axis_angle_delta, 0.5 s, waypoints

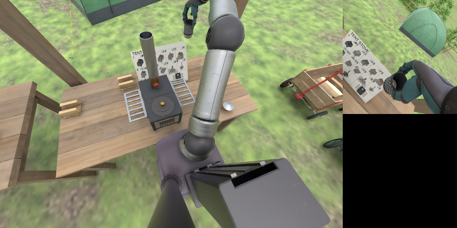R 703 -217 429, 1 0 -100, 97 26 1, 50, tips 16 14 124, 24 79 125, 6 79 125, -11 42 56, -22 42 51. Base. Camera 1 133 802, 41 -14 -90, -32 -95 0

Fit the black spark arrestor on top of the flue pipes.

position: -6.5 9.9 8.1; rotation: 0.00 0.02 1.00 15.2; gripper: 3.5; thumb: 0.2 2.9 -0.6; index: -0.1 -1.6 -0.2; middle: 0.1 -1.5 -0.3; ring: 0.0 0.1 0.0; little: 0.0 0.0 0.0
base: 0.0 0.1 0.0
